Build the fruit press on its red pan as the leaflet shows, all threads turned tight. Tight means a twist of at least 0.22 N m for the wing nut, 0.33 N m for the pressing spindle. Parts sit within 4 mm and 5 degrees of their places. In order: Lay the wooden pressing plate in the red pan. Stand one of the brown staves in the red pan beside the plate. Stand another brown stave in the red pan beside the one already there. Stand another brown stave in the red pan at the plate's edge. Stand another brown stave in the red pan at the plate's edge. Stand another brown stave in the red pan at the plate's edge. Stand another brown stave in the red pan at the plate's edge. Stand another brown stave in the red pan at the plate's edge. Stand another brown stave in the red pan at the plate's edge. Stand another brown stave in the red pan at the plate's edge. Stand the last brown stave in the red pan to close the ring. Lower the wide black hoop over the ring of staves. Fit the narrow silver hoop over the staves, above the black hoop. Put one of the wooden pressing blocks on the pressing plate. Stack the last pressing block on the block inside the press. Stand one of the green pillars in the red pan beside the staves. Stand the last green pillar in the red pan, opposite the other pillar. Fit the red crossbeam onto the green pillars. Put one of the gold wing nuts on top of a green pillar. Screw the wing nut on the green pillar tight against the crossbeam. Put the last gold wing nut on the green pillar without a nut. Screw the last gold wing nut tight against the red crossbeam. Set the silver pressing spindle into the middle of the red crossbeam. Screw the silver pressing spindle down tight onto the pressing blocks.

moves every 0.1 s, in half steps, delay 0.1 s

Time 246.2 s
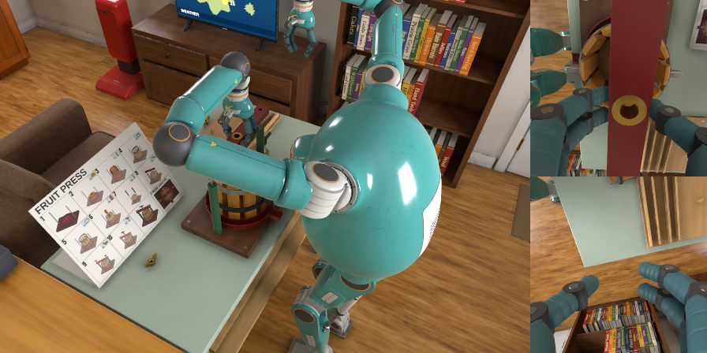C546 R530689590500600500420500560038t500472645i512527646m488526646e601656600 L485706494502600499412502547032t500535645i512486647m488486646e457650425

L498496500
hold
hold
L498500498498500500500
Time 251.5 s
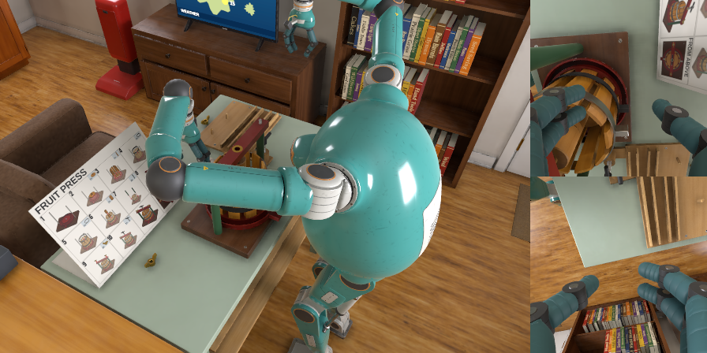C546 R530689590500600500420500560038t500472645i512527646m488526646e601655600 L446723483503600498418504557066t500542645i512459647m488459647e453663412

L442570417500508500500
L446570417500508500500e512522437
L444570417500508502500e514518442
L443570415500508502500
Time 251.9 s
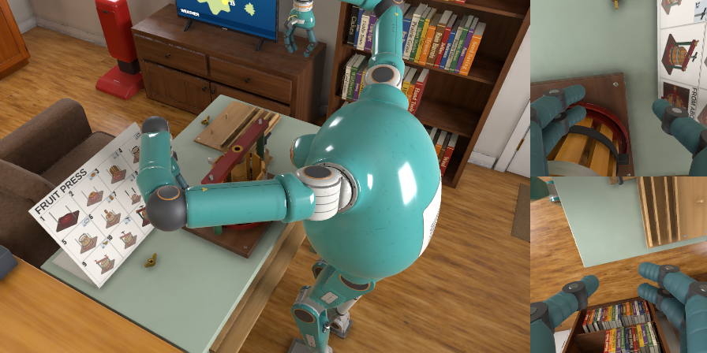C546 R530689590500600500420500560038t500472645i512527646m488526646e601655600 L434739465503600498421504561066t500542645i512459647m488459647e455670398

L443572415500506500500
L444572417500506500500
L449580422500508500500
L457584433500508500500
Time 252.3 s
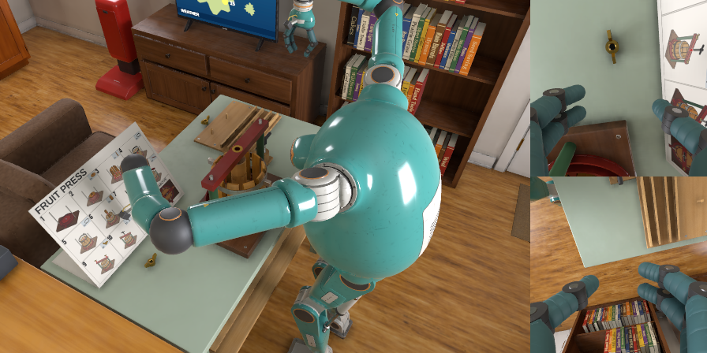C546 R530689590500600500420500560038t500472645i512527646m488526646e601655600 L421755446503600498425504566066t500542645i512459647m488459647e458676388

L471576457500506500500
L486560478500504502500
L495532493
hold
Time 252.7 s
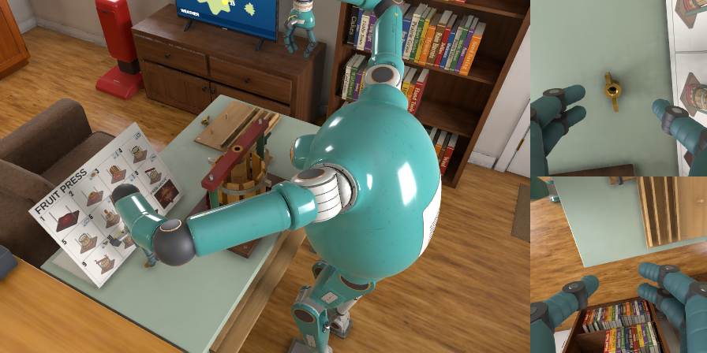C546 R530689590500600500420500560038t500472645i512527646m488526646e601655600 L416770438503600498427504569066t500542645i512459647m488459647e458683386

hold
hold
L502504500500492500500
L504506499500484500500
L504508499500482500500
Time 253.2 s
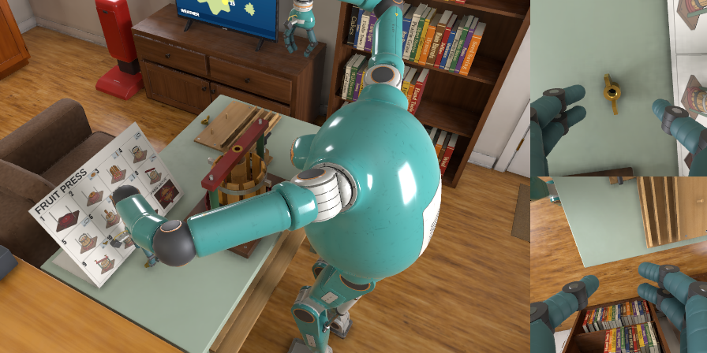C546 R530689590500600500420500560038t500472645i512527646m488526646e601655600 L416770438503600498427503568066t500542645i512459647m488459647e458684386

L504506499500482500500
L504506499500482500500
L504508497500482500500
L504512497500482500500
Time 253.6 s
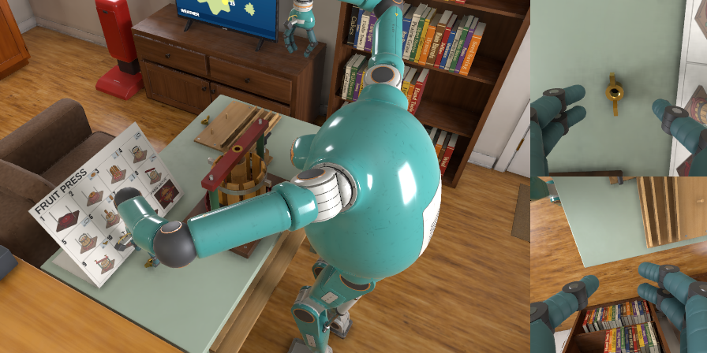C546 R530689590500600500420500560038t500472645i512527646m488526646e601655600 L417772438503600498417503556066t500542645i512459647m488459647e459684386

L504518499500484498500
L502530500500490498500
L500538500500496500500e496512511
L500526500
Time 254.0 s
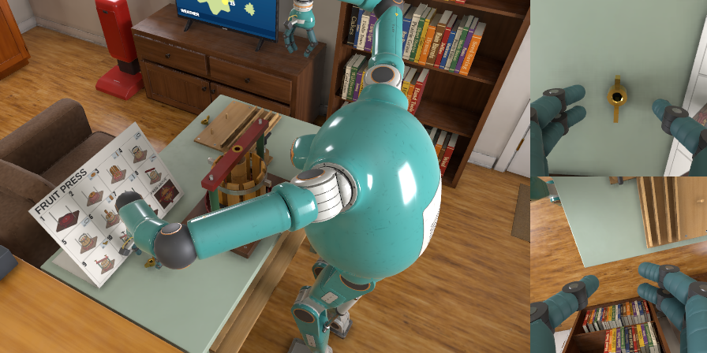C546 R530689590500600500420500560038t500472645i512527646m488526646e601655600 L418776437504600498412504546066t500542645i512459647m488459647e458686386

hold
hold
hold
Lt500495500i500505500m500505500
hold
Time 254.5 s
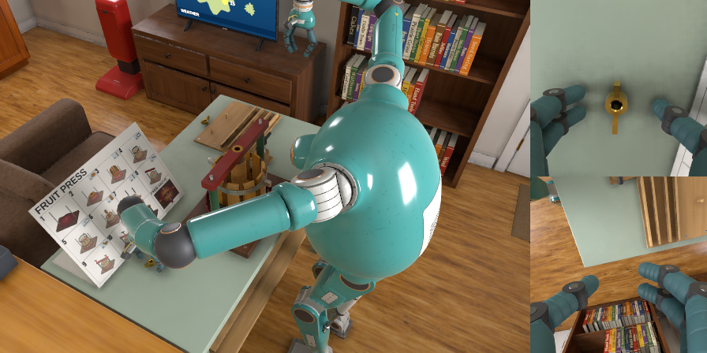C546 R530689590500600500420500560038t500472645i512527646m488526646e601655600 L418779437503600499411504546066t500542645i512460647m488459647e458687387

Lt500495500i500505500m500505500
Lt500495500i500505500m500505500
Lt500495500i500505500m500505500
Lt500495500i500505500m500505500
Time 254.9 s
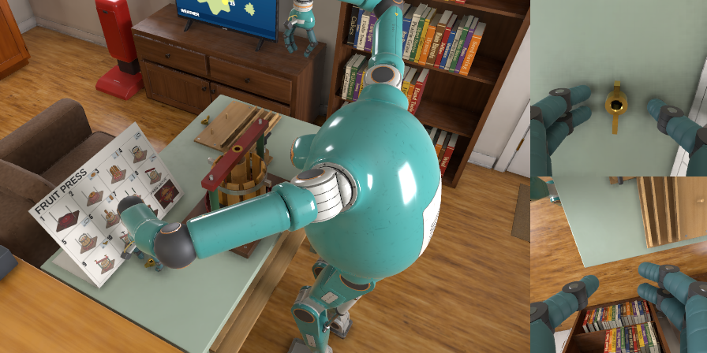C546 R530689590500600500420500560038t500472645i512527646m488526646e601655600 L418779437503600499411504546054t500537645i512466647m488466647e458687387

Lt500495500i500506500m500505500
Lt500495500i500506500m500505500
Lt500495500i500506500m500505500
Lt500495500i500506500m500505500
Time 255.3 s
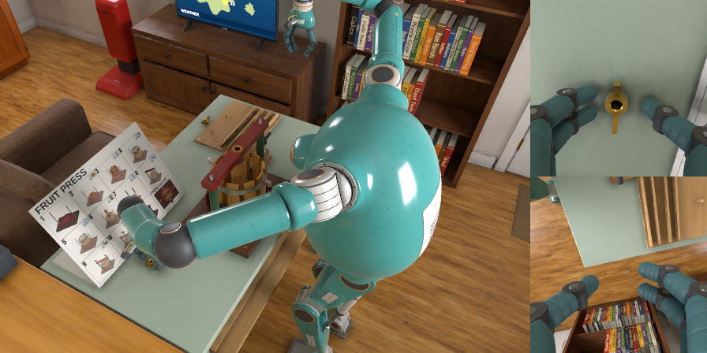C546 R530689590500600500420500560038t500472645i512527646m488526646e601655600 L418779437503600499411504546043t500532646i512472647m488471647e458687387

Lt500495500i500506500m500505500
Lt500495500i500506500m500505500
Lt500495500i500506500m500505500
Lt500495500i500506500m500505500
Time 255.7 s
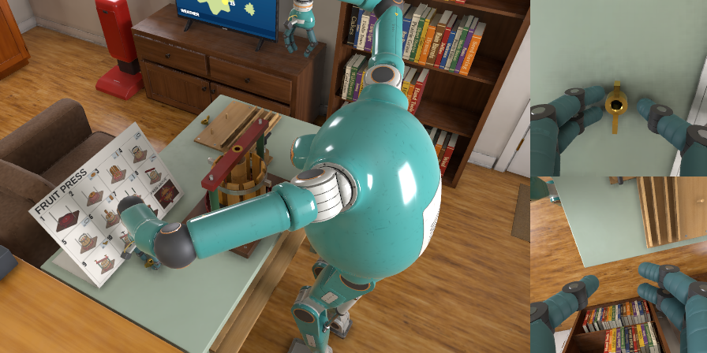C546 R530689590500600500420500560038t500472645i512527646m488526646e601655600 L418779437503600499411504546031t500526646i512479647m488477647e458687387

Lt500495500i500506500m500505500
Lt500495500i500506500m500505500
Lt500495500i500506500m500505500
Lt500495500i500507499m500505500
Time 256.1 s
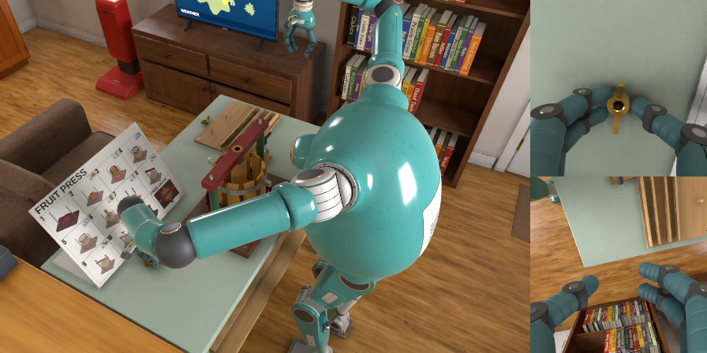C546 R530689590500600500420500560038t500472645i512527646m488526646e601655600 L418779437503600498411504546019t500521646i512486647m488483647e458687387

Lt500495500i500504499m500505500
Lt500500499i500501499m500505500
L500502500t500500499m500506500
Lt500488496i500510496m500507497
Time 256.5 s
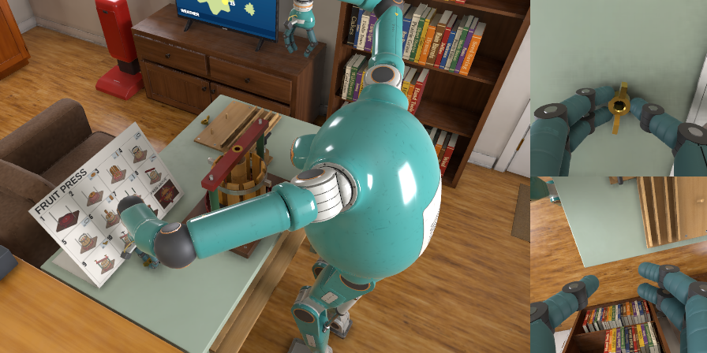C546 R530689590500600500420500560038t500472645i512527646m488526646e601655600 L418779437503600498411504546015t500520646i512488647m488488647e458687387

Lt500478491i500517493m500513493
Lt500477491i500517493m500513493
Lt500480491
Lt500480491m500514494
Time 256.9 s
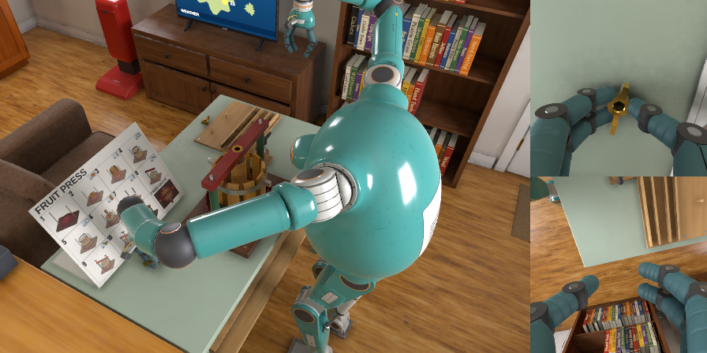C546 R530689590500600500420500560038t500472645i512527646m488526646e601655600 L418779437503600498411504546011t500516645i512489647m488489646e458687387

Li500518492m500515493
Lt500479490
Lm500516493
L500484500t500478489i500519491m500516492
L500458500500504500500m500517492
L505426507500508500500t500477489i500520491
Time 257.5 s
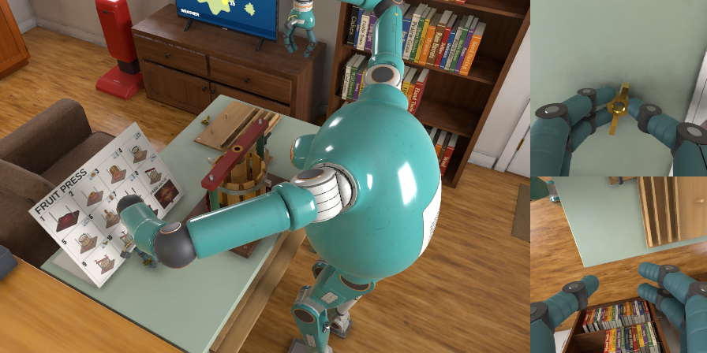C546 R530689590500600500420500560038t500472645i512527646m488526646e601655600 L418777437503600498412504547010t500516645i512489647m488489646e458687387

L516404519500512500500m500518492
L525396536500516500500t500474487i500522489m500520490
L538404552500516500500t500474486i500523488
L546410562500516500500
